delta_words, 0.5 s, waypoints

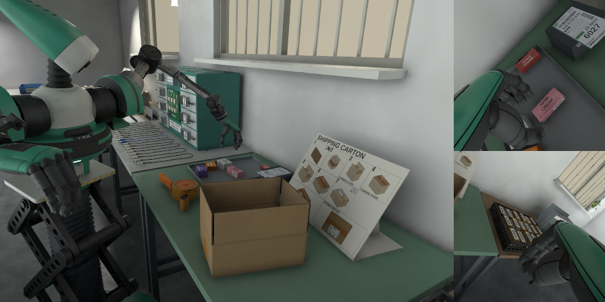R -262 249 465, 42 91 -5, 90 -42 -10, 0, tips 13 43 123, 22 50 125, 3 50 125, -13 51 122, -27 53 109. L 18 425 1356, -14 98 -12, -95 -17 -26, 49, tips 15 -15 125, 21 -78 125, 4 -79 125, -12 -79 122, -28 -81 109. Base. Camera 574, 0 31 95, 100 -1 0

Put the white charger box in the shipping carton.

R right 0 tipaway 0t501502500i500499500m500498499r501500499l500500500 L left 10 down 14 away 91 tipnear 2 ccw 16 close 1t500500500i500500500m500500500r500500500l500500500 B500500500
